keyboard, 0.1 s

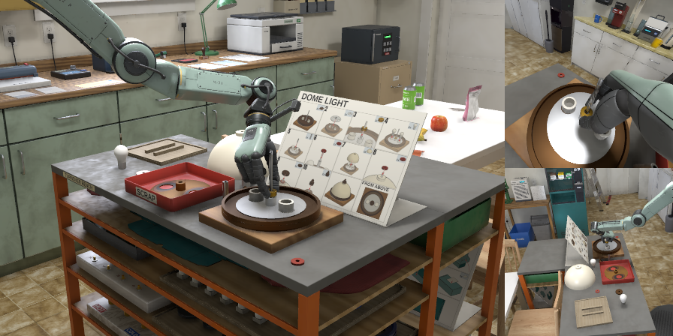R 39 516 1395, 30 94 -19, -52 0 -85, 13, tips 19 33 149, 21 78 151, 8 54 76, -13 52 68. Base. Camera 606, 0 31 95, 100 1 0

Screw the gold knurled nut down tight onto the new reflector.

-
